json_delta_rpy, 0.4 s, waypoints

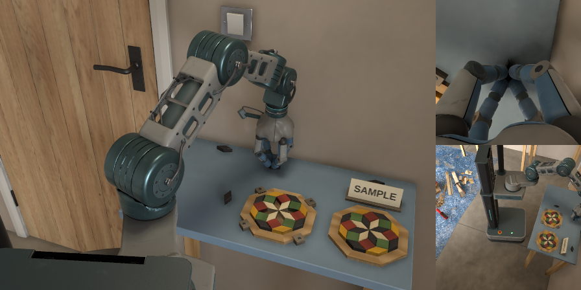R 616 -229 828, 0 0 -100, 45 -90 0, 10, tips 0 -14 158, 15 0 158, 0 15 158, -15 0 158. Base. Camera -432 -164 1626, 81 7 -58, 8 -100 -1

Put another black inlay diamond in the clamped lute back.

{"arm": {"position": {"x": 0.1, "y": 0.1, "z": 6.2}, "rotation": {"roll": 0.0, "pitch": 0.0, "yaw": -0.1}, "grip": 0.00, "thumb": {"thumb_x": 0.0, "thumb_y": 8.8, "thumb_z": -4.3}, "index": {"index_x": -12.0, "index_y": 0.0, "index_z": -6.1}, "middle": {"middle_x": 0.0, "middle_y": -9.7, "middle_z": -4.3}, "ring": {"ring_x": 9.6, "ring_y": 0.0, "ring_z": -4.4}}, "base": {"forward": 0.1, "left": 0.0, "turn_left": 0.0}}
